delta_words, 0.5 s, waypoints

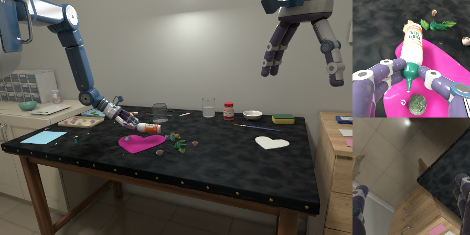R 221 69 453, 0 100 0, -37 0 93, 126, tips 0 -75 146, 12 74 147, -12 74 147. L -207 357 1030, 79 61 -4, -6 0 -100, 17, tips 0 17 144, 12 -15 146, -12 -19 146. Camera 425, -2 30 95, 100 5 0

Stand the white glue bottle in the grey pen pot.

R right 0 tipaway 0 L right 23 up 34 away 52 tipaway 22 cw 22 tipleft 3 close 15t500470483i500522490m500527488
